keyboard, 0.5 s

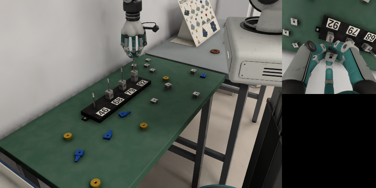R -39 441 1057, 0 100 0, -94 0 -33, 21, tips 0 -17 146, 17 -5 147, 12 17 147, -10 15 146, -15 -5 146. Base. Camera 599, -1 53 85, 100 2 0

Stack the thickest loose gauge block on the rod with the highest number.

> f6 x15 index 0 1 1 middle -1 0 -1 little -2 0 1
